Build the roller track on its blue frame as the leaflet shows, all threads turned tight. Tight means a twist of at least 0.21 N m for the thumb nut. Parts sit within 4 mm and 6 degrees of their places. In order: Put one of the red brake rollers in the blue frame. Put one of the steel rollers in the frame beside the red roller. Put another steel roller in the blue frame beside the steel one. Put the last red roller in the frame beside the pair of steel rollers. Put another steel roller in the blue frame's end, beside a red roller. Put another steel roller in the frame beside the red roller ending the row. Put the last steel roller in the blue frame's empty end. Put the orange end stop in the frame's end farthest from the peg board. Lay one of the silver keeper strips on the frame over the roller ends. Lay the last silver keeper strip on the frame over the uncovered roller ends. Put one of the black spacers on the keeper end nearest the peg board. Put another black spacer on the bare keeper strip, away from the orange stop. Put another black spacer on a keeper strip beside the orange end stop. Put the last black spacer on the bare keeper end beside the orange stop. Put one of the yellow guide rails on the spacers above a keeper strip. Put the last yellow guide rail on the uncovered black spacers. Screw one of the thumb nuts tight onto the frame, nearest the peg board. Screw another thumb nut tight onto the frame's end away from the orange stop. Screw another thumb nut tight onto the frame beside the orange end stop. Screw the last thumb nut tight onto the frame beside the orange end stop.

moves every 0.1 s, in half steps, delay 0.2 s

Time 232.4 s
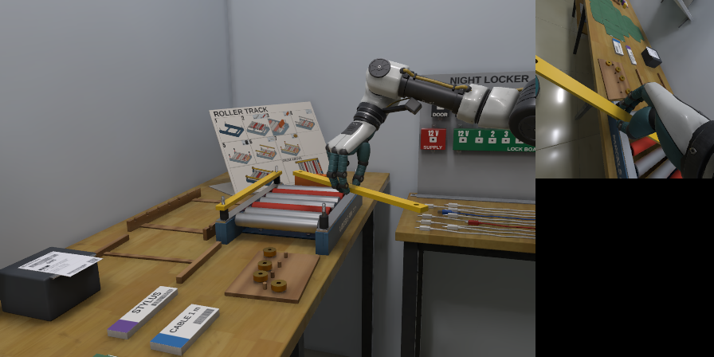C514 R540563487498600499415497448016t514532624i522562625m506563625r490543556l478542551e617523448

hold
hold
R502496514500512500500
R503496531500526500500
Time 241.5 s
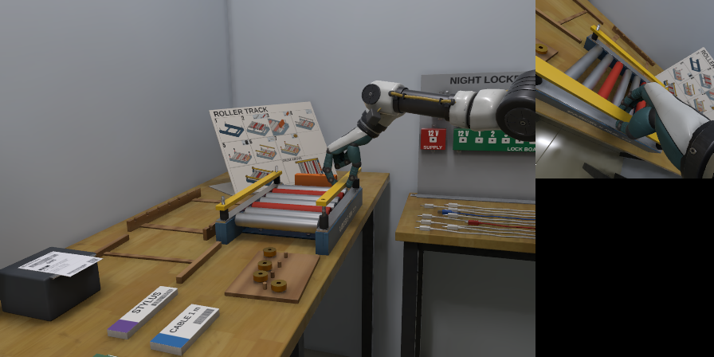C514 R542570523498600501408498540016t515531624i523561625m508562625r490543556l478542551e612521449

R496494493
R498494488
R501494489
R505494490
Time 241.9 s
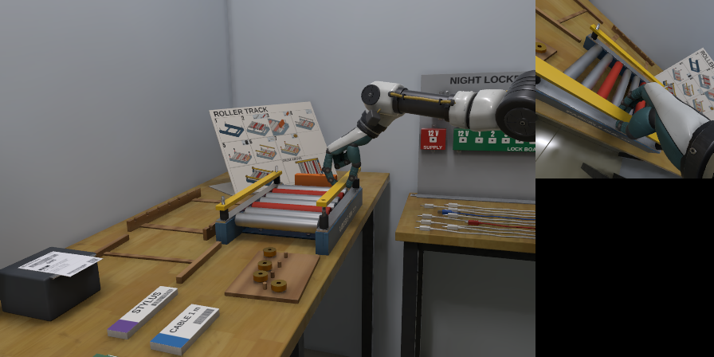C514 R541570523498600502409497540016t515531624i523561625m508562625r490543556l478542551e612521448

R506496495500500500500
R506496498
R503494500
R501494502
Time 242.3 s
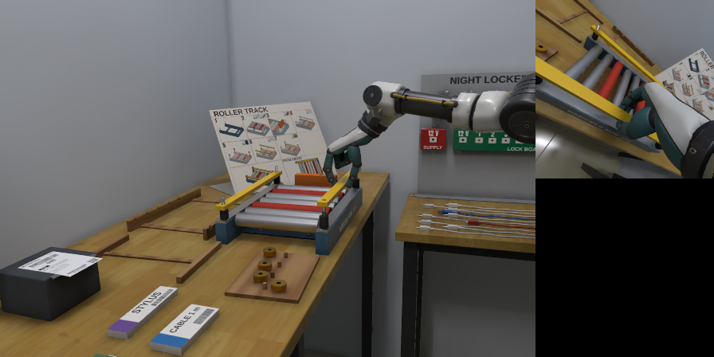C514 R542570522498600502408497540016t515531624i523562625m508562626r490543556l478542551e613522448

R499494498
R499496496502500499500
hold
hold
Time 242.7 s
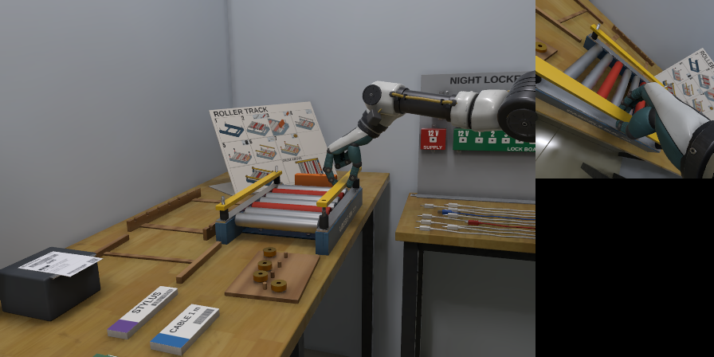C514 R542570523498600502408497540016t515531624i523562625m508562626r490543556l478542551e612521448

hold
R503496495
R502498493503500500500
R502502496
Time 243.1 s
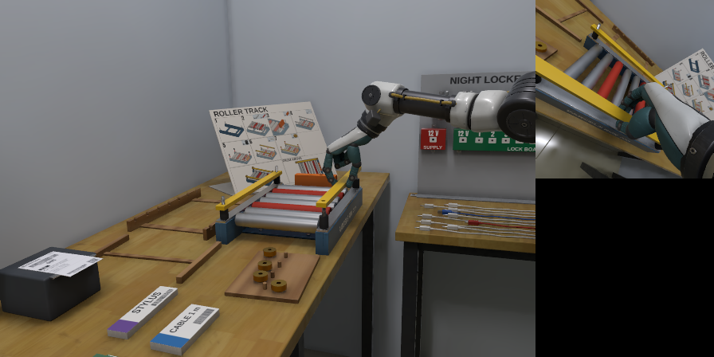C514 R542570522498600503408497540016t515531624i523562625m508562626r490543556l478542551e612521448

R502506496
R502512496t505530488m498487494
R502514496
R502510496
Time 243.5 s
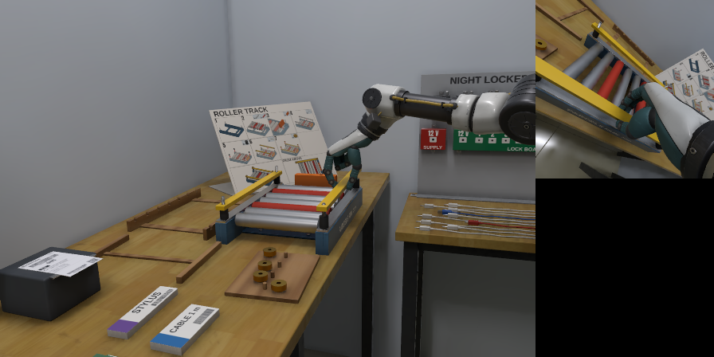C514 R542571522498600504408497540016t515531624i523562625m508562626r490543556l478542551e613522448

R500504497
hold
hold
R502494496
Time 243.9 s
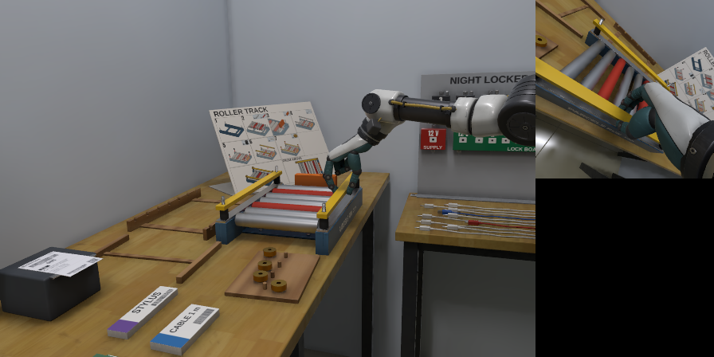C514 R542574522498600504408497540016t515531624i523561625m506562625r490543556l478542551e612523447

R502494496
hold
R502492496
R503488497
R502486499
hold
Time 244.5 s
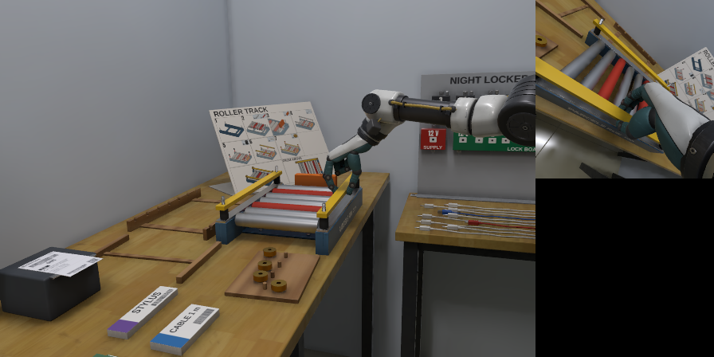C514 R542574522498600504408497540016t515531624i523561625m506562625r490543556l478542551e612523447

hold
R502498496
R502500496
R502502496
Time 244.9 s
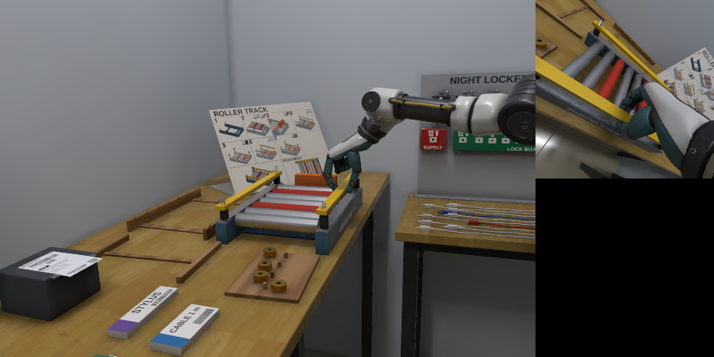C514 R542573522498600504408497540016t515531624i523561625m506562625r490543556l478542551e612522447

hold
R502498496500500500500
hold
hold
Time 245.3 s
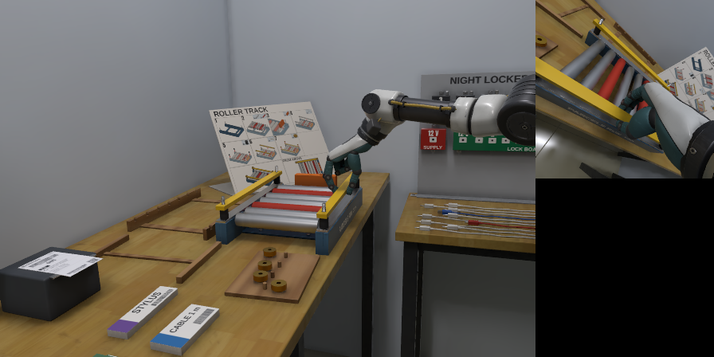C514 R542574522498600504408497540016t515531624i523562625m506562625r490543556l478542551e612522447

R503492500498500501500
R503488503496500501500
R498488501
R497492497
R499494493
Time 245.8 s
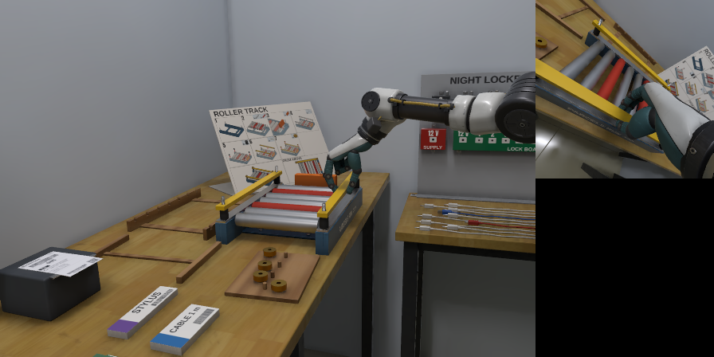C514 R542573523498600501408498540016t515531624i523561625m506562625r490543556l478542551e610521448

R502494490
R505494493
R507496496
R503496500
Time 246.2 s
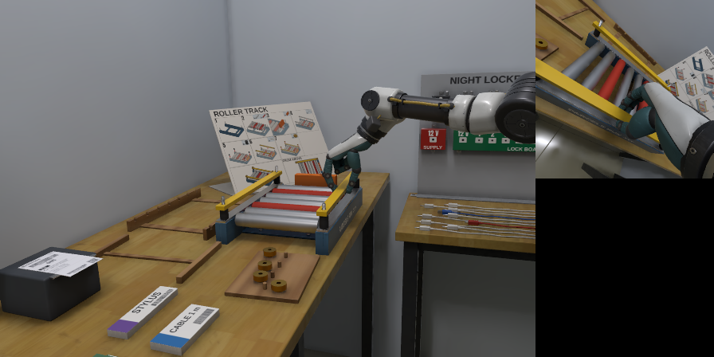C514 R542573522498600502408498540016t515531624i523562625m506562625r490543556l478542551e611522448

R501496502
R500498497
R500502494
hold
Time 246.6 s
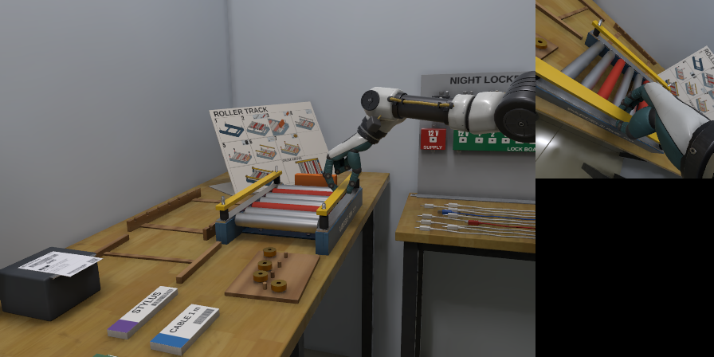C514 R542574523498600502408498540016t515531624i523562625m506562625r490543556l478542551e611521448

hold
hold
R502498496
R502504496500498500500
hold
